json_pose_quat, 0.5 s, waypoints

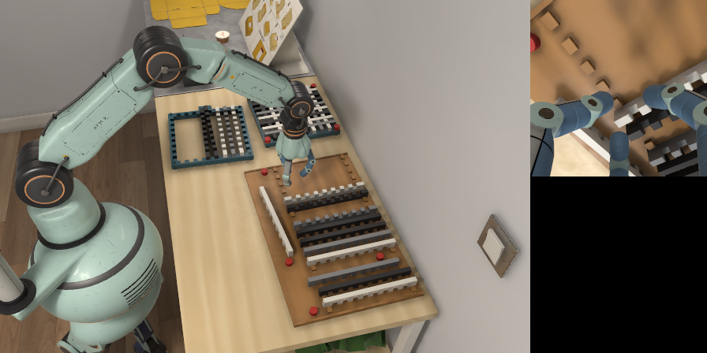R -401 -462 84, 0 0 -100, -95 30 0, 36, tips 0 -14 147, 24 17 148, -29 17 147. Base. Camera -852 399 1073, 37 -59 -72, -85 -53 0
{"arm": {"position": [-0.401, -0.462, 0.084], "rotation": [0.001, -0.593, 0.805, -0.002], "gripper": 0.036, "thumb": [0.000, -0.014, 0.147], "index": [0.024, 0.017, 0.148], "middle": [-0.029, 0.017, 0.147]}, "base": [0.000, 0.000, 0.000]}

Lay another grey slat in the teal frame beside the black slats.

{"arm": {"position": [-0.550, -0.435, 0.067], "rotation": [-0.003, -0.404, 0.915, -0.001], "gripper": 0.035, "index": [0.024, 0.018, 0.147]}}
